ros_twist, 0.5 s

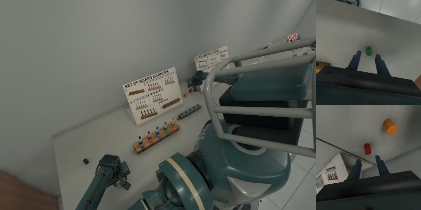R 646 -443 63, 46 -25 -85, 49 87 0, 42. L 273 363 56, 0 0 -100, -1 100 0, 42. Base. Camera -17 331 811, 59 -38 -71, -54 -84 0

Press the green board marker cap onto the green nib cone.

right_twist: {linear: {x: 0.001, y: -0.002, z: -0.008}, angular: {x: 0.00, y: 0.00, z: 0.00}}
right_gripper: {position: 0.042}
left_twist: {linear: {x: 0.000, y: 0.003, z: -0.010}, angular: {x: 0.00, y: 0.00, z: 0.00}}
left_gripper: {position: 0.042}
cmd_vel: {linear: {x: 0.000, y: 0.000}, angular: {z: 0.000}}
